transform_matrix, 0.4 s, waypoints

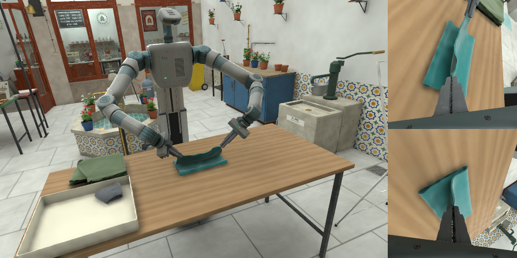R 597 -130 106, -28 61 -74, -77 31 55, 3. L 589 143 106, -24 -63 -74, -75 -36 55, 2. Base. Camera 1693 -371 728, -88 27 -39, 32 94 -7
right matrix: -0.565 -0.775 -0.285 0.597 -0.730 0.307 0.610 -0.130 -0.385 0.552 -0.739 0.106; gripper: 0.003
left matrix: 0.613 -0.752 -0.243 0.589 -0.691 -0.360 -0.627 0.143 0.383 0.552 -0.740 0.106; gripper: 0.002
base: 0.000 0.000 0.000

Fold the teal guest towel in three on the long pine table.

right matrix: -0.641 -0.689 -0.338 0.617 -0.738 0.433 0.517 -0.129 -0.210 0.581 -0.786 0.079; gripper: 0.001
left matrix: 0.690 -0.657 -0.302 0.609 -0.693 -0.481 -0.537 0.142 0.208 0.580 -0.787 0.079; gripper: 0.000
